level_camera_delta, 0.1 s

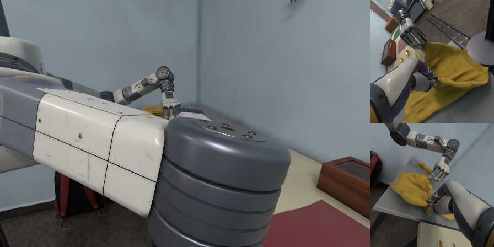R -38 263 630, -8 88 47, -14 -47 87, 0, tips 14 41 125, 23 50 126, 5 52 125, -13 47 122, -28 49 109. L -82 256 815, -1 100 4, -27 -4 96, 0, tips 16 -40 125, 22 -52 126, 4 -49 125, -13 -47 121, -28 -49 109. Camera 1142, 0 31 95, 100 0 0

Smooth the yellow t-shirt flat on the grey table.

R500500500t505531485i496483492m500492496r500500500l500501500 L504512480501503501500t502469485i496520491m500507496r500500500l500500500
